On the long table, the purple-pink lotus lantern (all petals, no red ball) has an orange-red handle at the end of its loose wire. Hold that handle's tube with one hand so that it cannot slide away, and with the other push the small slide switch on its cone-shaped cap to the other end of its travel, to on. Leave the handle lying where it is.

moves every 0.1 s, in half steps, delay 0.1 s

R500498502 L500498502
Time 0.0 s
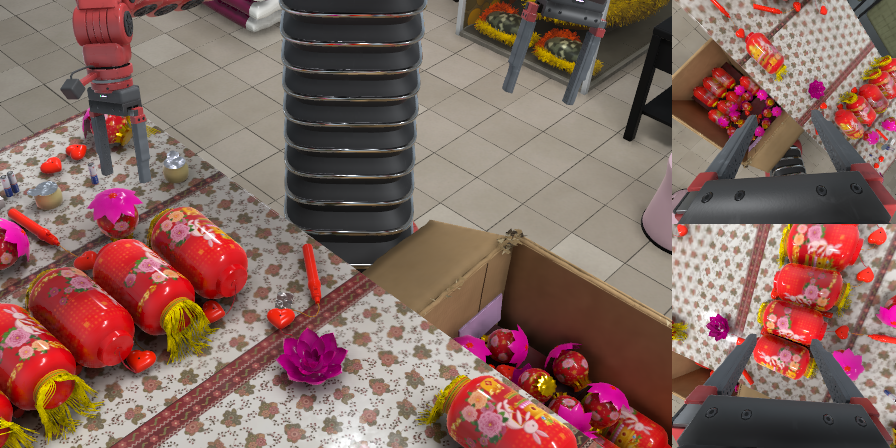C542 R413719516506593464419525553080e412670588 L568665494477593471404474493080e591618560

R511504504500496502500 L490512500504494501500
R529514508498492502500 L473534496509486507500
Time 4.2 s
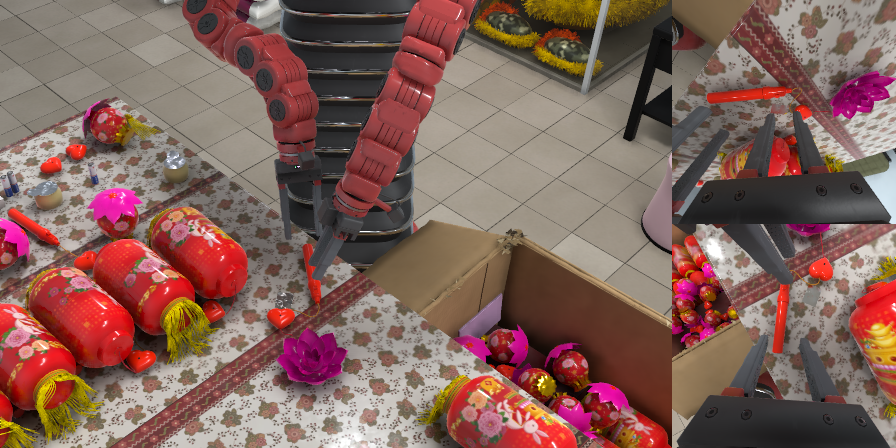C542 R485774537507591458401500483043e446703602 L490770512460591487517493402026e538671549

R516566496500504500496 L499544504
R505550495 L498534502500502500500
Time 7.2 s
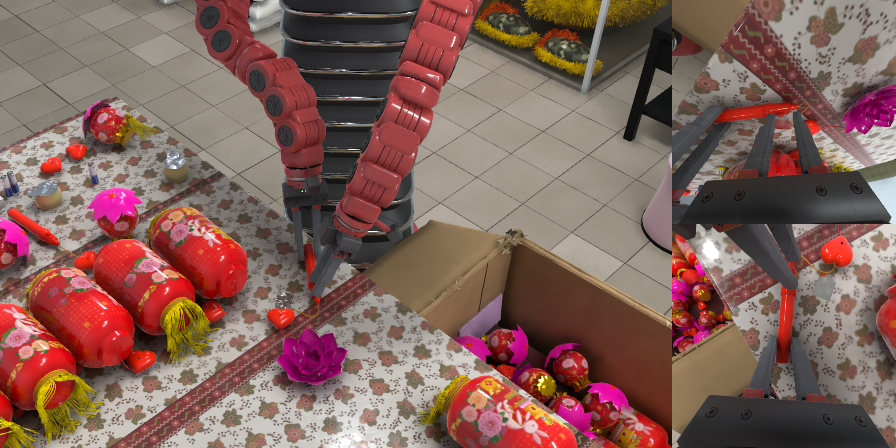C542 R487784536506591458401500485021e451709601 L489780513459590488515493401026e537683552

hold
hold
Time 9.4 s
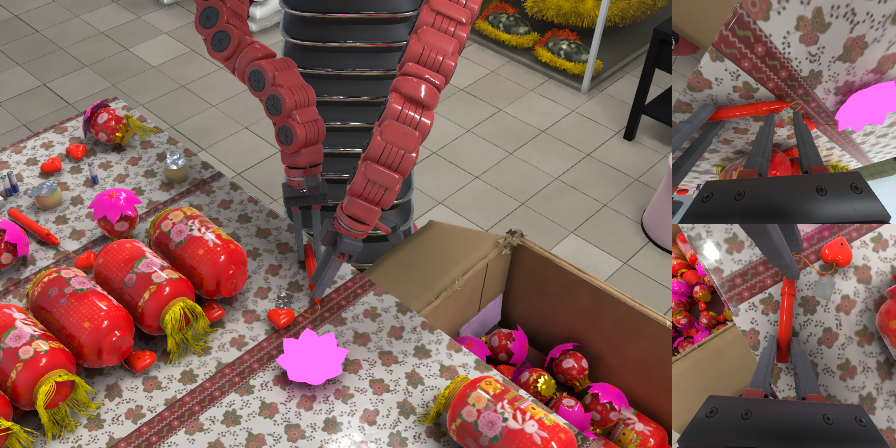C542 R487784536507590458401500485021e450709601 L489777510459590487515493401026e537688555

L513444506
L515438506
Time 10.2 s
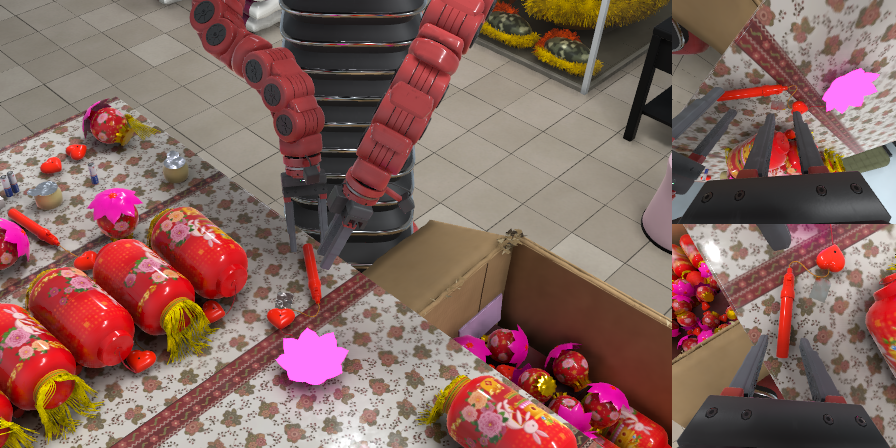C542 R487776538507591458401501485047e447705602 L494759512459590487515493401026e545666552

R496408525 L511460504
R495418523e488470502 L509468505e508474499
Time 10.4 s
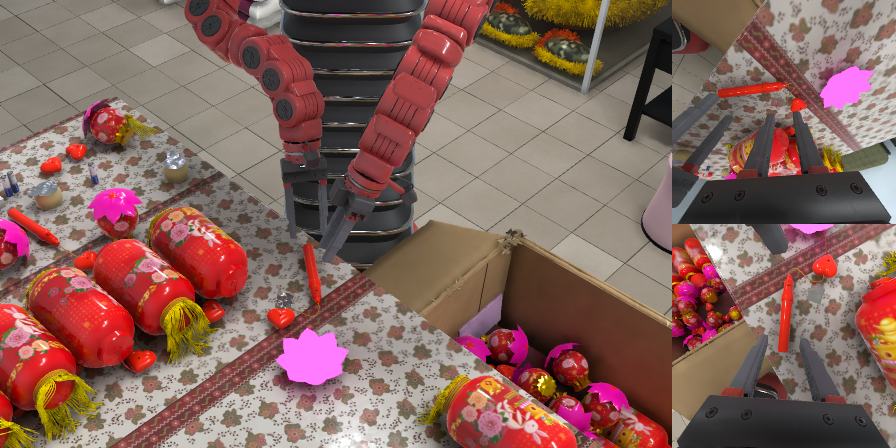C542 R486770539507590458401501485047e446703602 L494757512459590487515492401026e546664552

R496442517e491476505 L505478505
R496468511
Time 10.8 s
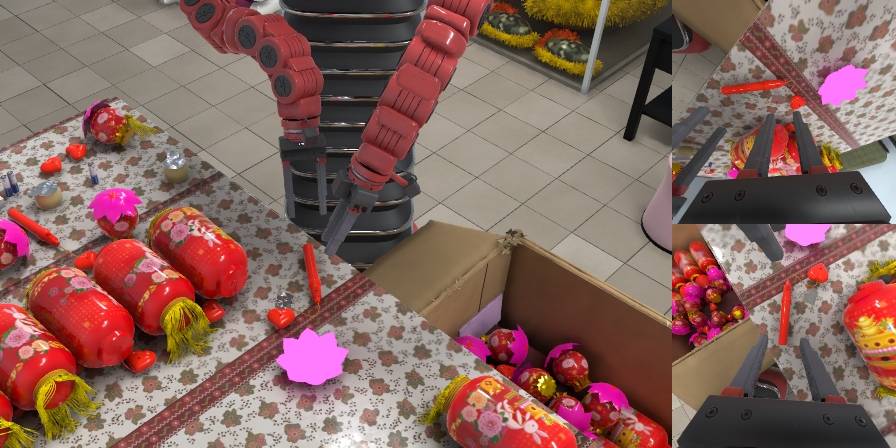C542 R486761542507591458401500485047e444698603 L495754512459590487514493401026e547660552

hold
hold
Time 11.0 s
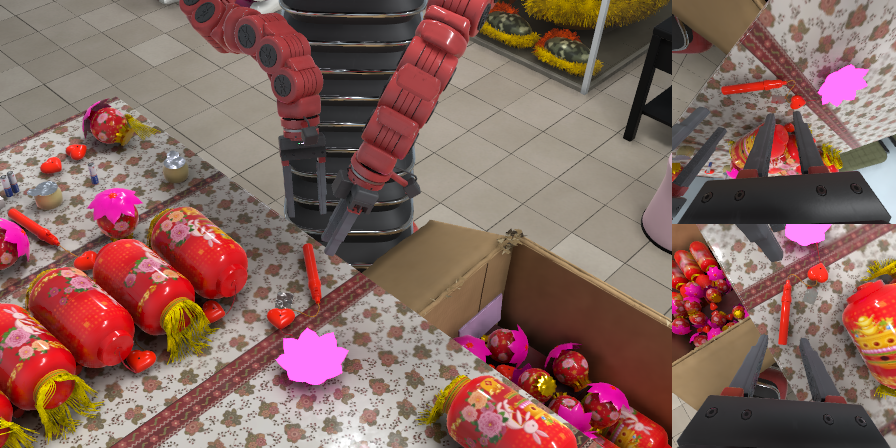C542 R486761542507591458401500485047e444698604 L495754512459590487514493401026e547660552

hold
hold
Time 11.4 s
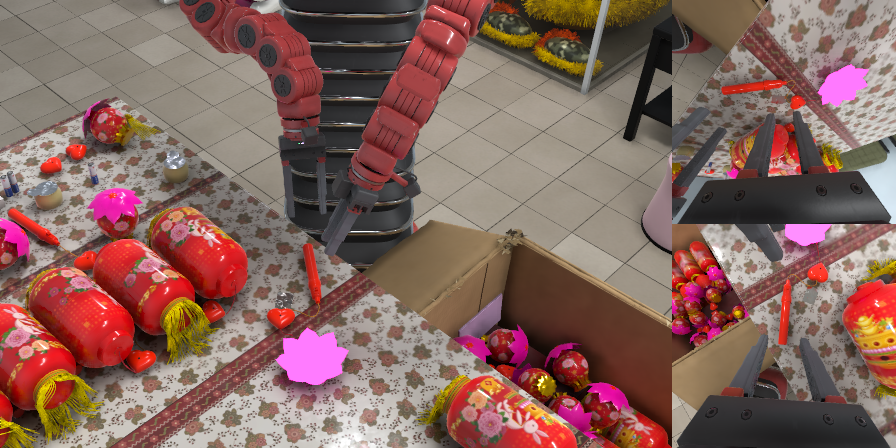C542 R486761542507591458401500485047e444698604 L495754512459590487514493401026e547660552

hold
hold
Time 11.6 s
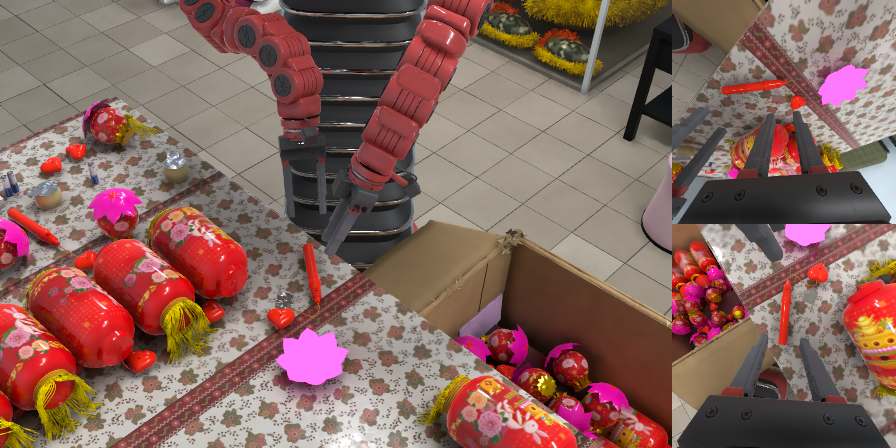C542 R486761542507591458401500485047e444698604 L495754512459590487514493401026e547660552

done
